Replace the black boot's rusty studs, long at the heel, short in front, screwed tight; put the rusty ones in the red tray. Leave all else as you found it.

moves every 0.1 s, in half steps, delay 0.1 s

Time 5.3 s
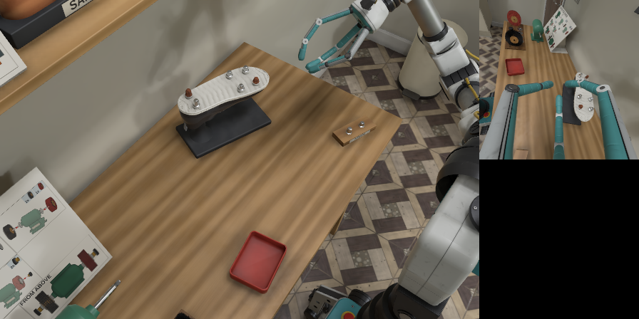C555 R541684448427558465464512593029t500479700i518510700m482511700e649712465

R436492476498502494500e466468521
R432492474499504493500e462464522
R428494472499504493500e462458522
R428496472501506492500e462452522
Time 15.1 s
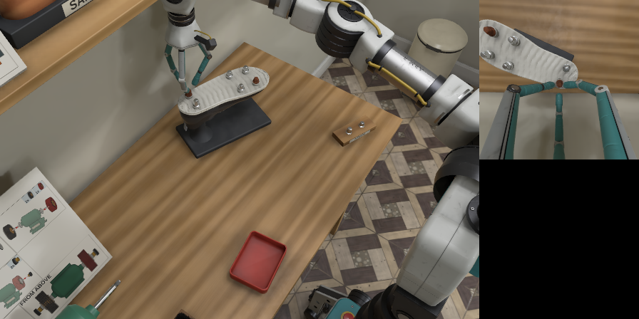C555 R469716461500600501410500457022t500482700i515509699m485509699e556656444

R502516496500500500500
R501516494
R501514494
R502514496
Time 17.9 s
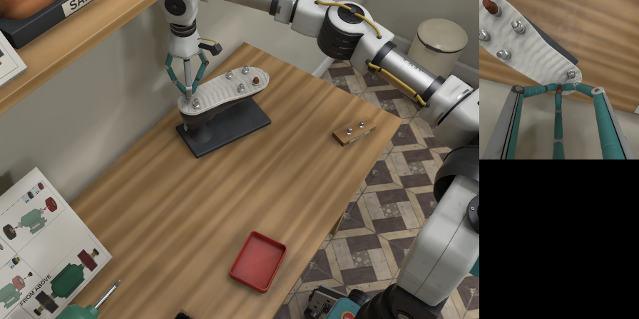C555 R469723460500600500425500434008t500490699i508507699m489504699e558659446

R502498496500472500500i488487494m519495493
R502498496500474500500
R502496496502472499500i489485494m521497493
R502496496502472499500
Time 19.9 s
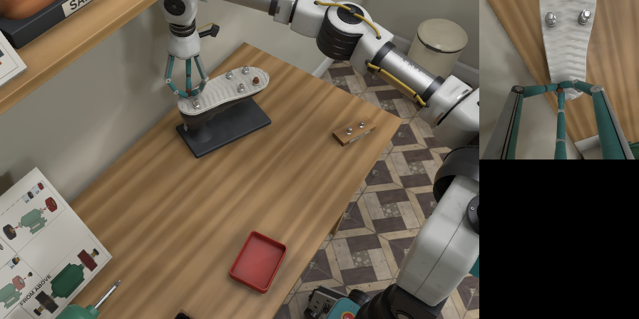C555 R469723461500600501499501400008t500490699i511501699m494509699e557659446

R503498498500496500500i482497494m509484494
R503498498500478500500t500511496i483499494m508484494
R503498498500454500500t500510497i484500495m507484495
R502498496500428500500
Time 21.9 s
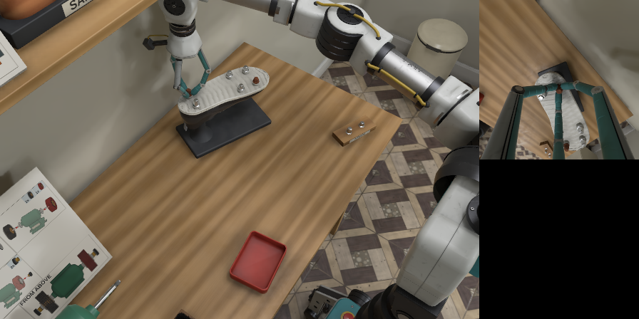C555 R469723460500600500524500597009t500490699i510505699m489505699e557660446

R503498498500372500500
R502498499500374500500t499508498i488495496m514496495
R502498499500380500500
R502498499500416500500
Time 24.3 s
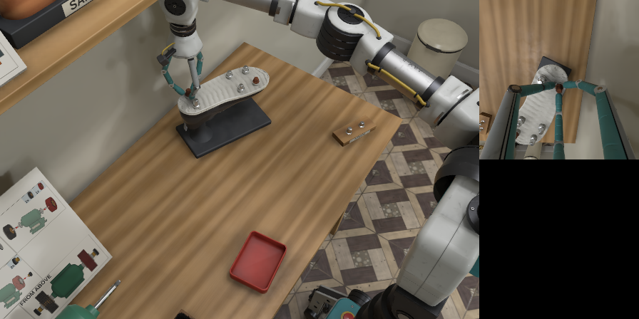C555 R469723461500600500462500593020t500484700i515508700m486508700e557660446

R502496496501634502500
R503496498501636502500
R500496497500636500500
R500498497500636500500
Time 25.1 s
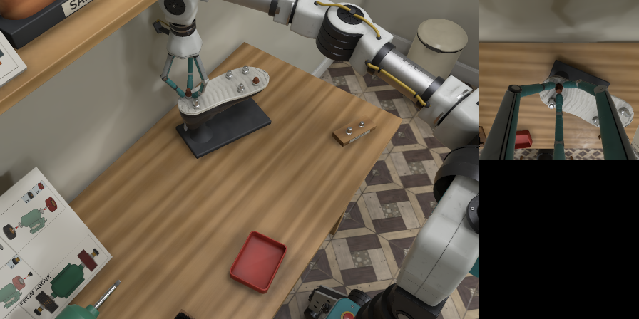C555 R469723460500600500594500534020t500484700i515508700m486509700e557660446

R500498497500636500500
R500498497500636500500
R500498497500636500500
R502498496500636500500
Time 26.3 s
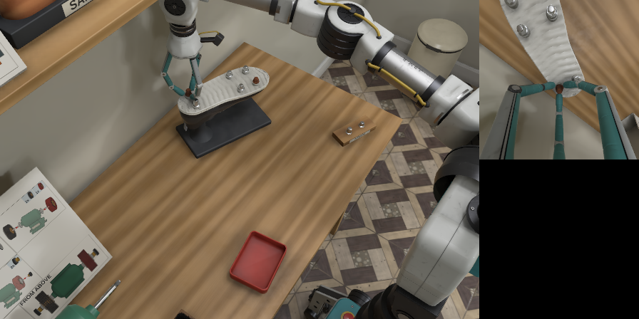C555 R469723461500600501450501413020t500484700i515508700m486509700e557659446

R502498496500628500500
R500498497501590502500
R502496496501548502500
hold
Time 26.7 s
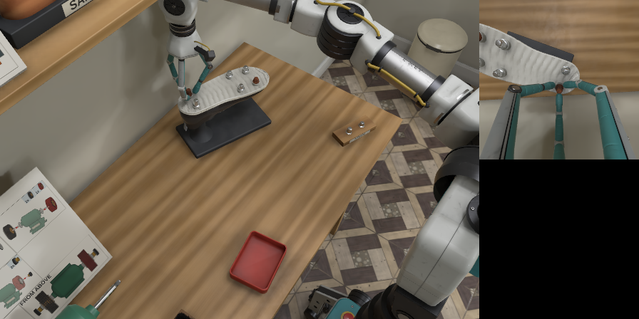C555 R469723460500600501405500469020t500484700i515508700m486509700e557659446

hold
hold
hold
Rt500506500i495498500m504497500
hold
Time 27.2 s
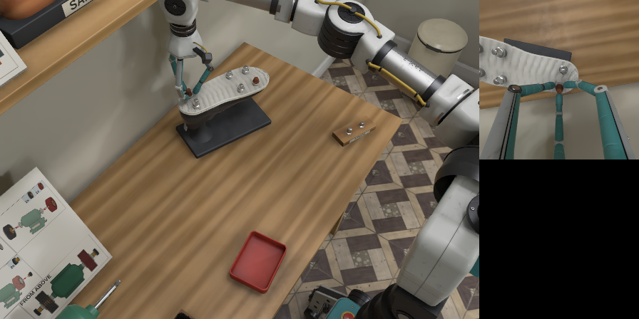C555 R469722460500600501403500476020t500484700i515508700m486509700e558658446

Rt500506500i495497500m504497500
Rt500502500i495497500m505498500
Rt500501500i499499500m501500500
Rt500505498i494496497m506497498
Rt500510496i489493495m510494495
Rt500511496i486492494m513493495
R500498497500476500500m512493495
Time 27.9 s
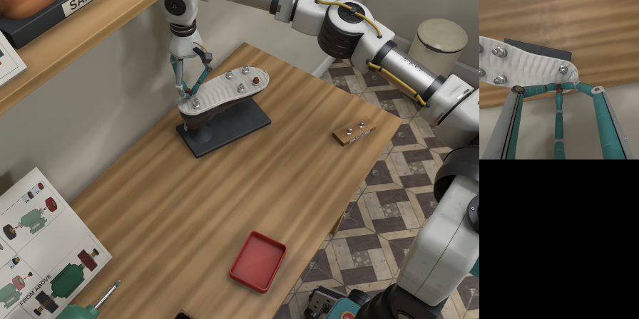C555 R469722460500600501403500476009t500490700i510506700m490506700e558658446

R500498497500432500500
R500498497500394500500t500507498i491494497m508495497
R500498497500374500500
R500498497502366499500i491494496
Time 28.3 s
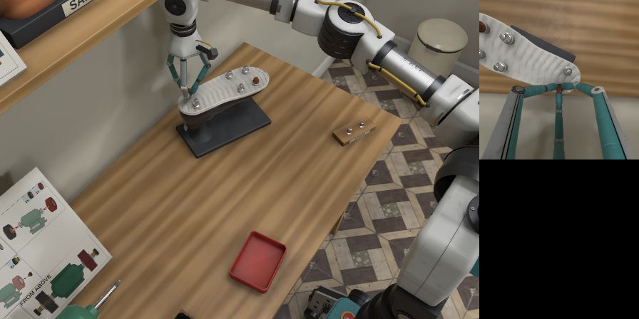C555 R469723461500600501415500447009t500490699i510506700m490505699e558659446

R502498496502364499500t500509497i489493495m510495496
R502498496502364499500i488492495m512494496
R502498496499366498500t500510496m512494495
R502498496499366498500m513494495
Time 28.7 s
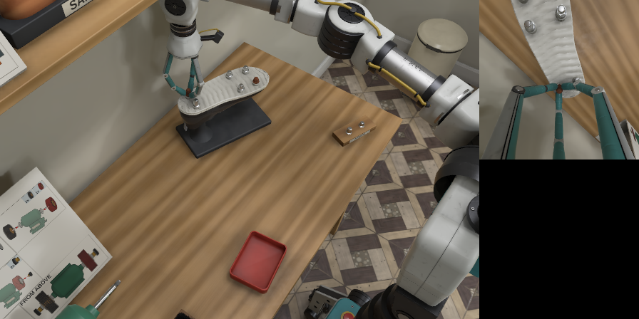C555 R469723461500600501480501402009t500490699i509506699m490505699e558659446

R502498496500364500500i489491495
R502498496500364500500
R502498496502364499500
R502498496502364499500
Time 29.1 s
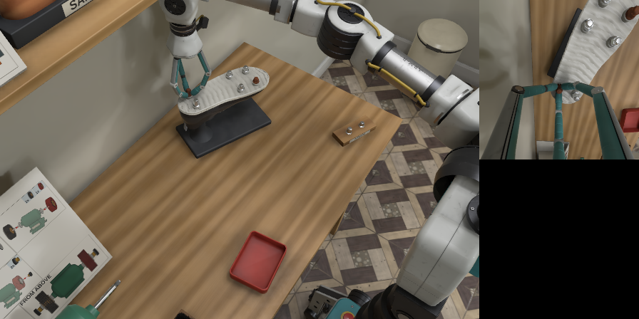C555 R469723461500600500557500418009t500490699i509506699m490505699e558659446

R502498496502364499500
R503498498500364500500
R503498498500366500500
R503498498500366500500
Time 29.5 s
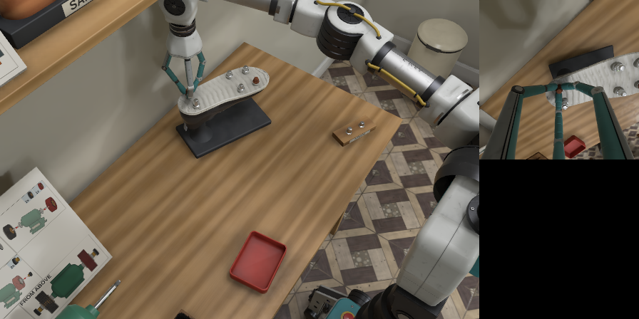C555 R469723460500600501599500485009t500490699i509506699m490505699e557659446

R503498498500364500500
R503498498502364499500
R503498498502364499500
R502498499502366499500
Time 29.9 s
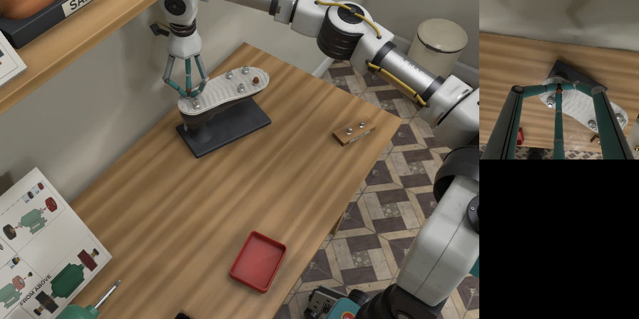C555 R469723460500600500579500561009t500489699i509505699m490505699e558659446

R502498499499366498500
R502498499499364498500
R502498499500364500500
R503498498500364500500
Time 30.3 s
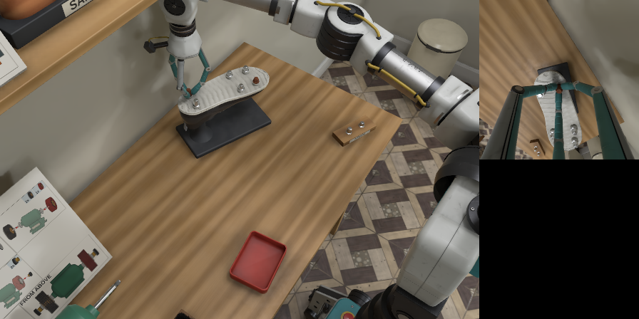C555 R469722460500600500511500599009t500489699i510505699m490505699e557660446

R503498498500366500500
R502498499502390499500
R500498497502432499500
hold
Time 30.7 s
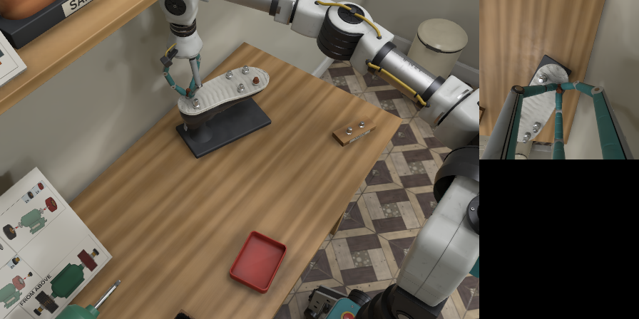C555 R469722460500600500438500578009t500490699i510505699m490505699e558660446

hold
R502498499500498500500
hold
hold
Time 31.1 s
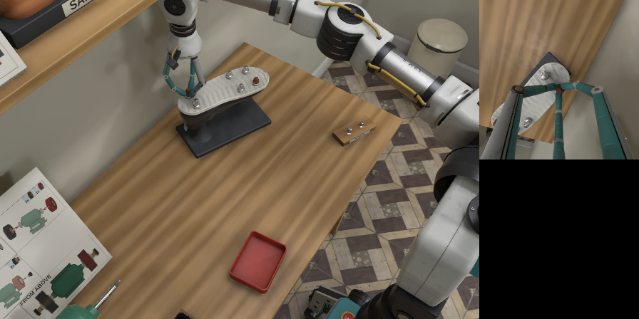C555 R469722460500600501428500569009t500490699i510505699m490505699e557660446

Rt500507498i492493497m509497497
Rt500503499i497498499m503499499
Rt500499500i500501500m499500500
Rt500499500i501501500m499501500
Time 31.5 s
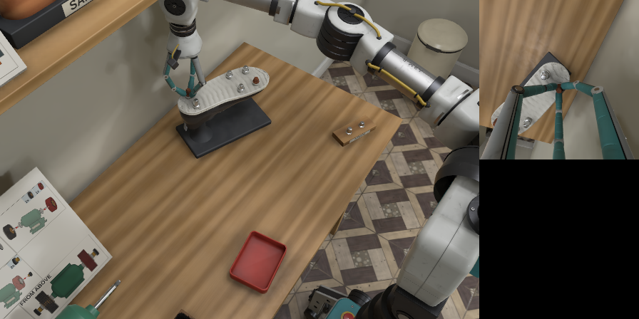C555 R469722460500600501428500569010t500488699i511506700m490505699e557660446

Rt500498500i501501500m498501500
Rt500498500i502501500m498501500
Rt500497500i503502500m497502500
hold
R501498494
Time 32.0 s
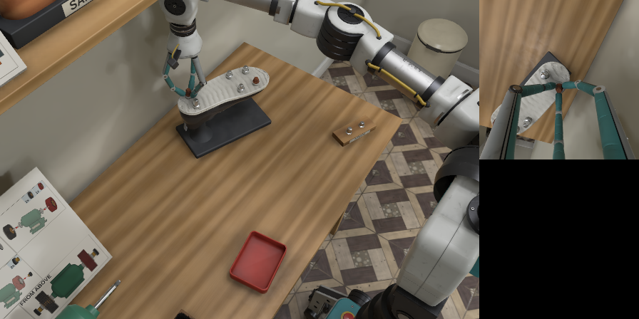C555 R469723461500600501428500569017t500485700i514507700m487507699e557660446

hold
R501498494500508500500t500499500
R502498496500546500500m499501500
R502498496500588500500
R502496496501618502500
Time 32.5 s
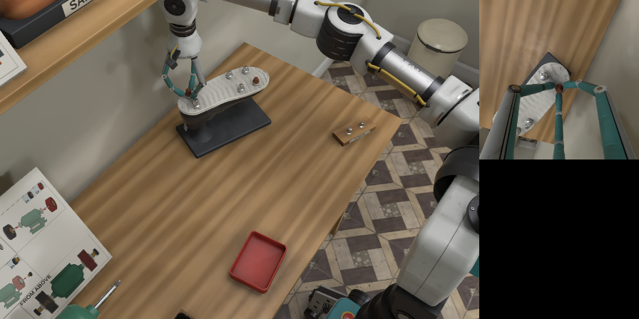C555 R469723461500600501434500575020t500483700i515508700m486508699e557660446

R502496496501630502500
R500496497501634502500
R500498497500636500500
R500498497500636500500
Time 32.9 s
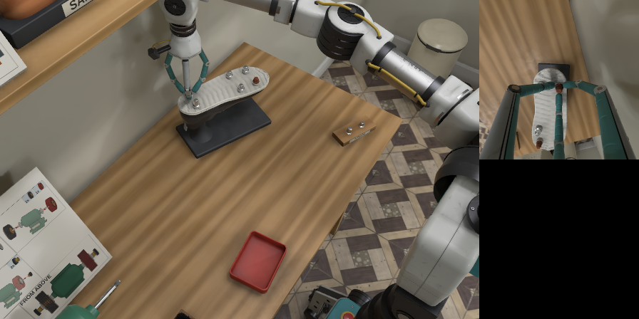C555 R469722461500600501501499600021t500483700i515508700m485508699e557660446

R502498496501636502500
R502496496501634502500
R502496496501634502500
R502498496501634502500
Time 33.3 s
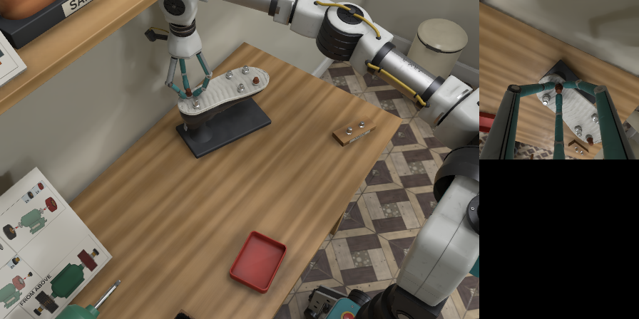C555 R469723461500600501573499568021t500483700i515508700m485508699e557660446

R502498496501636502500
R502498496501636502500
R500496497500636500500
R500496497500636500500
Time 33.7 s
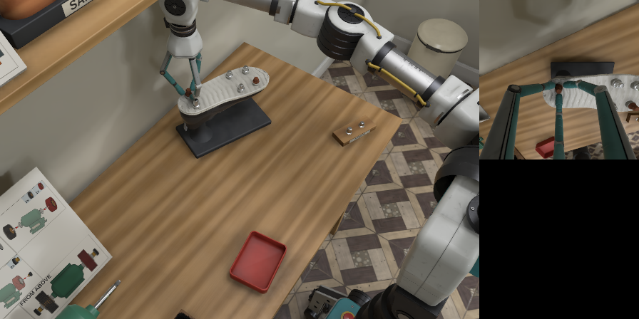C555 R469722461500600501600500494021t500483700i515508700m485508699e558660446

R500498497500636500500
R502498496501634502500
R502498496501634502500
R502498496501636502500
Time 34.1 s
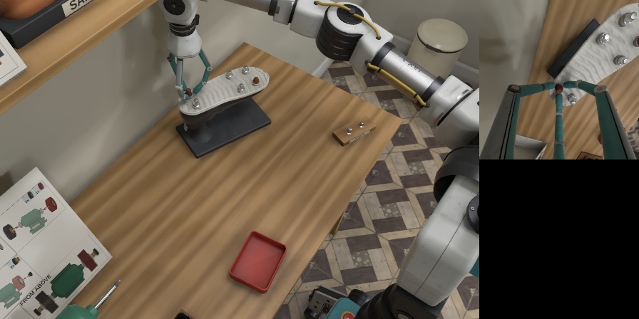C555 R469722461500600501564500423021t500483700i515508700m485508699e557659446

R502496496501636502500
R502496496500636500500
R500496497498634501500
R500498497498636501500
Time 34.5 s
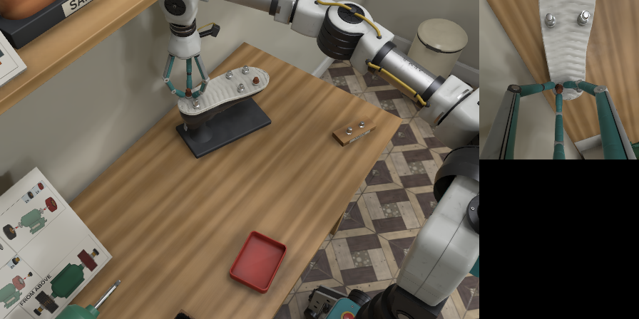C555 R469722461500600501489501401021t500483700i515508700m485508699e557659446

R502498496501636502500
R502498496500636500500
R502496496500628500500
R500498497500590500500
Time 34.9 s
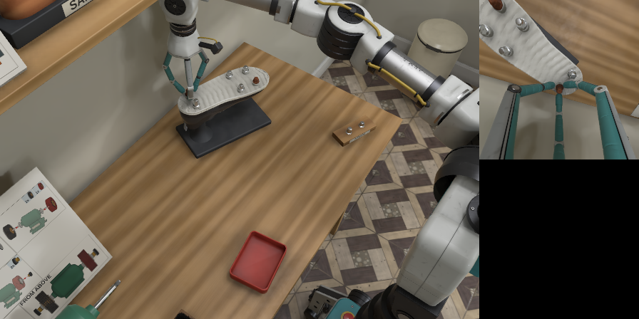C555 R469722461500600501420500440021t500483700i515508700m485508699e557659446

hold
hold
R502498496500504500500
hold
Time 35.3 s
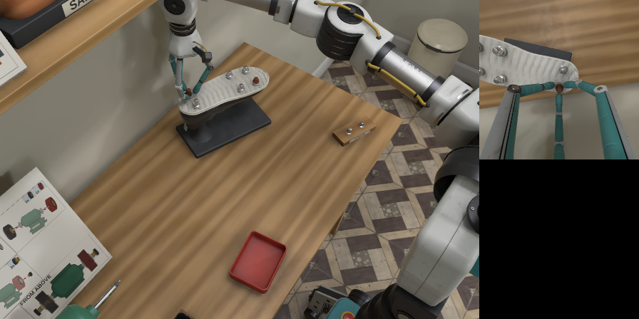C555 R469722461500600500403500475021t500483700i515508700m485508699e557659446

hold
hold
Rt500505500i495497500m504498500
hold
Rt500505500i495497500m504498500
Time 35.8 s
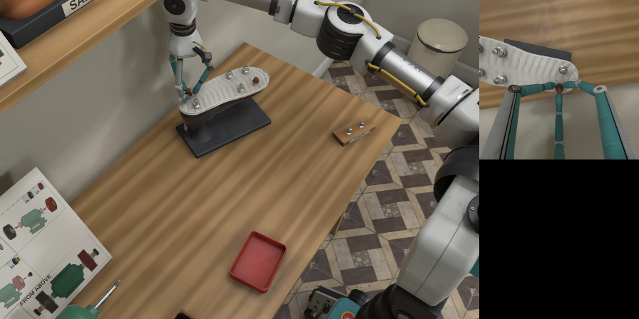C555 R469722460500600500403500476016t500486700i513507700m487507699e557659446

Rt500505500i499499499m504498500
Rt500505500m504498500
Rt500502500i497499499m501499500
Rt500505497i491495497m506496497
Rt500508496i486492495m510494495
R500498497500476500500t500509496i488493495
R502496496500432500500
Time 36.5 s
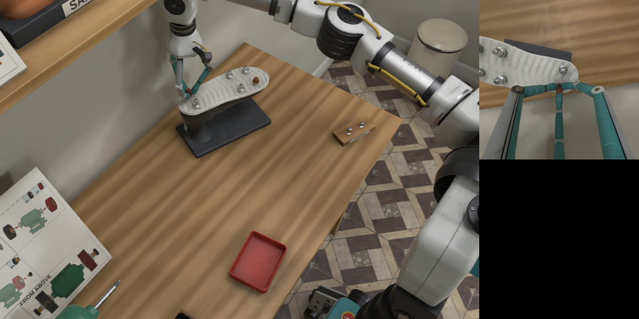C555 R469722460500600500403500476009t500490699i510506700m490506699e557659446

R502496496500394500500m510495496
R500496497500374500500
R500496497500366500500
R502496496500364500500t500509497i488492495m512494495
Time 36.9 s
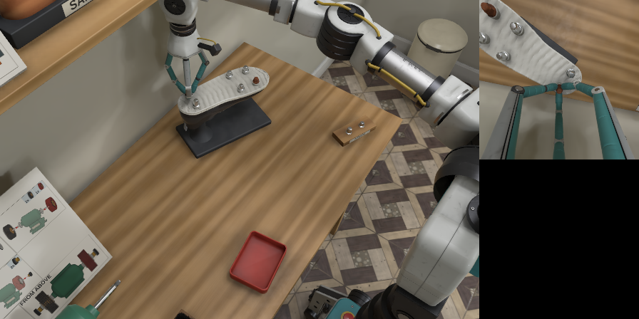C555 R469722460500600500427500431009t500490699i509506699m490505699e557660446

R502496496500364500500
R502496496502366499500
R502496496502366499500i488491495
R502496496500364500500
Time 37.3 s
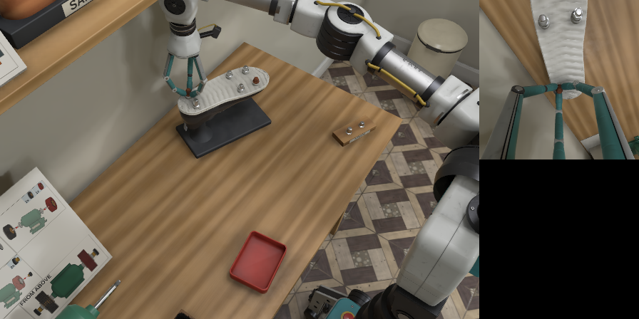C555 R469722461500600500500500400009t500490699i509506699m490505699e557660446

R502496496500364500500
R502496496500364500500
R502496496500364500500
R502496496500364500500
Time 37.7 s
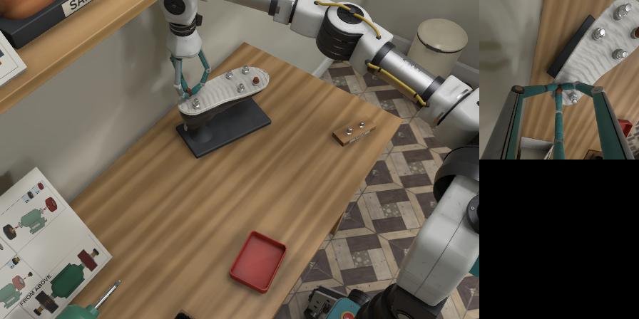C555 R469722461500600500572500431009t500490699i509506699m490505699e557660446

R502496496500364500500
R502496496500366500500i489492496m513495496
R503496498502366499500
R503498498502364499500
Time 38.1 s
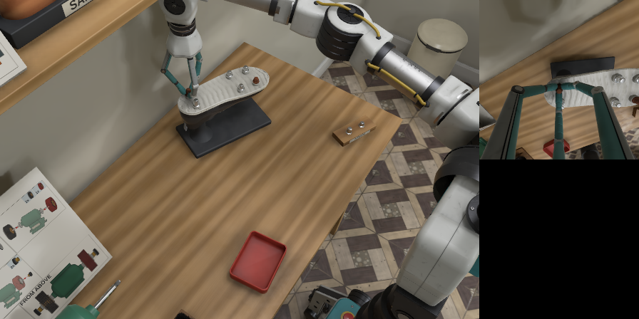C555 R469722460500600500600500505009t500490699i509505699m490505699e557660446

R503498498500364500500
R503498498500364500500
R503498498500366500500
R502498499500366500500
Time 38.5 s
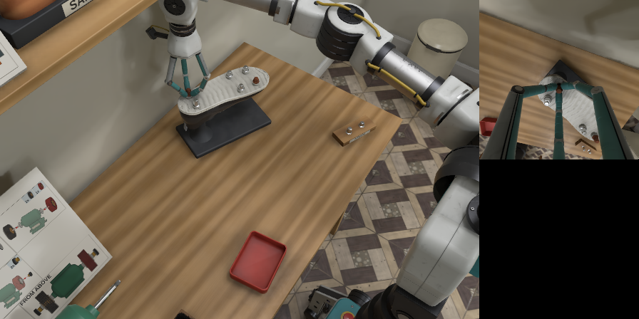C555 R469722460500600501565500576009t500489699i510505700m490505699e557660446

R502498499500364500500
R502498499500364497500
R500498497502364499500
R500498497502366499500
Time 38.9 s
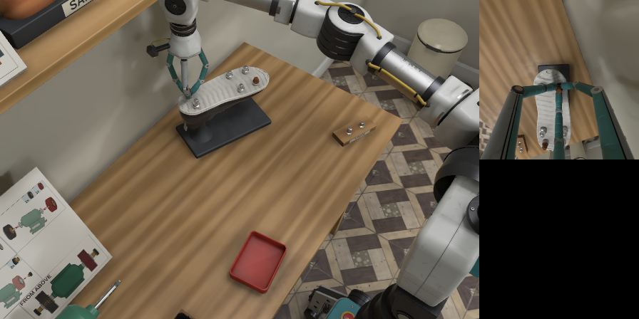C555 R469722460500600501490499599009t500489699i510505700m491505699e557660446

R502498496500390500500
R502498499499432498500
hold
hold
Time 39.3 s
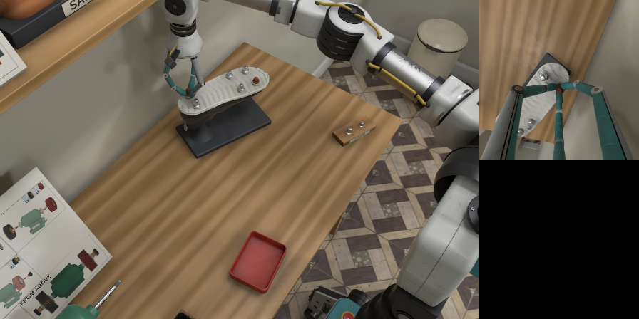C555 R469722460500600501431499572009t500489699i510505700m491505699e557660446

R502498496
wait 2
Rt500507497i491494496m509496496
Rt500502499i497498499m503499499
Rt500499500i501500500m499500500
Rt500499500i501501500m499501500
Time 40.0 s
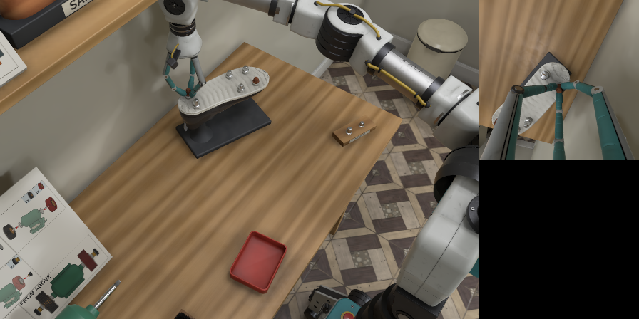C555 R469722460500600500428500570010t500489699i511505700m490506699e557660446

Rt500498500i502501500m498501500
Rt500498500i502501500m498501500
Rt500496500i503502500m497502500
Rt500498500
Rt500498500m498501500
hold
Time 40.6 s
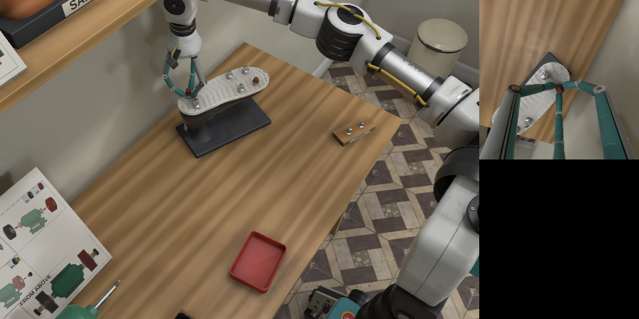C555 R469722460500600500428500570019t500484699i515508700m486508699e557660446

R500496497501506502500
R500496497501544502500
R500496497501588502500
R502498496500620500500
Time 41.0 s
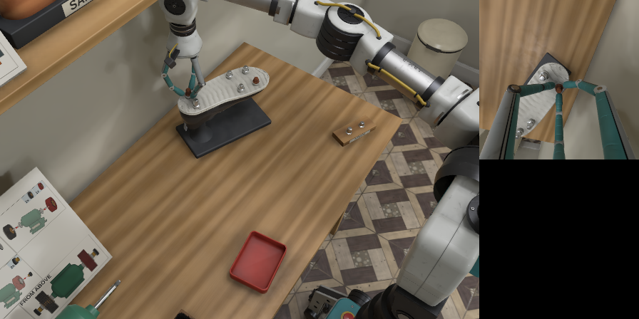C555 R469722461500600501439499579020t500484699i515508700m486508699e557660446

R502498496500630500500
R502498496500634500500
R502498496501634502500
R502498496501636502500
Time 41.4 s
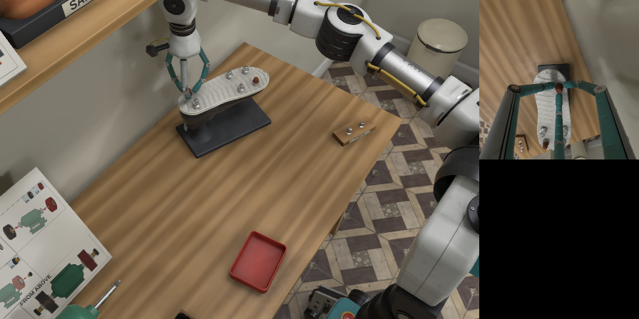C555 R469722460500600500511500599020t500484699i515508700m486508699e557660446

R502496496501636502500
R500496497501636502500
R500496497501636502500
R500498497501634502500
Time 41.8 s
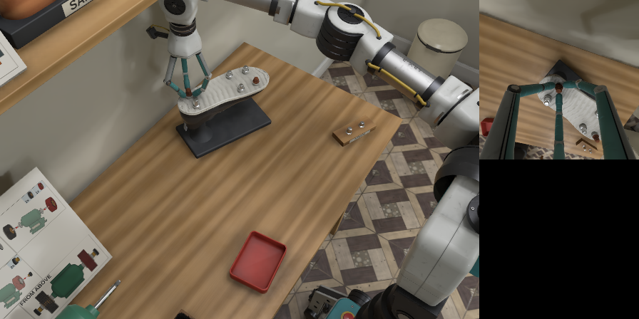C555 R469722460500600501580499560020t500484699i515508700m486508699e557660446

R502498496500634500500
R502498496500634500500
R502498496500636500500
R502498496501636502500
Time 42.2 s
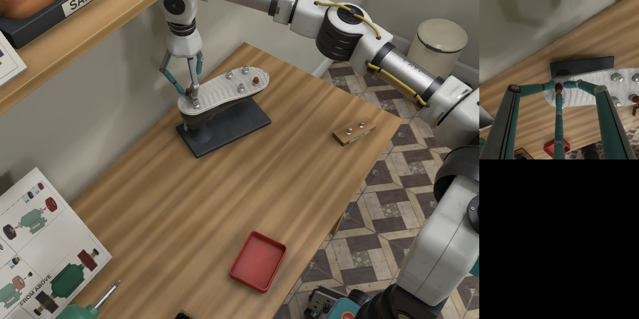C555 R469722460500600500599500484020t500484699i515508700m486508699e557660446

R502496496501636502500
R502496496501636502500
R500496497500636500500e495494491
R500498497500636500500
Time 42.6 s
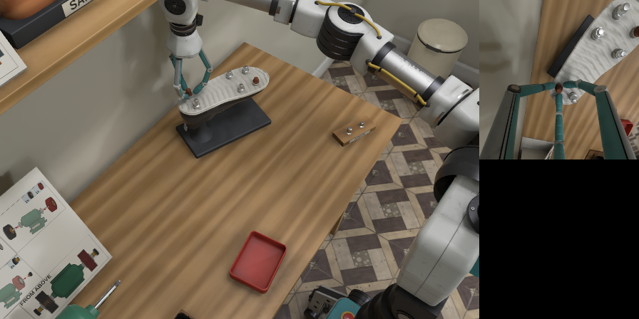C555 R469722460500600501556501417020t500484699i515508700m486508699e557660446

R502498499500634500500
R502498496501634502500
R502498496501634502500
R502496496501636502500
